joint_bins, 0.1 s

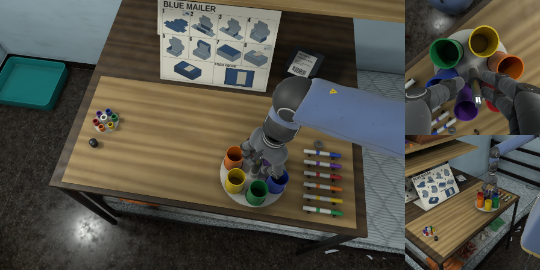R joints 111 61 -124 125 -69 -1 111, 602 -365 934, 3 4 -100, 77 64 5, 28, tips 0 -26 177, 15 25 178, -15 25 178. Torso joints 739. Base. Camera 268 -207 1797, 44 1 -90, 0 -100 -1

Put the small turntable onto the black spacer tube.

131 129 130 129 124 131 129 47 128 128 128 128 128 128 128 128 128 128 128 128 128
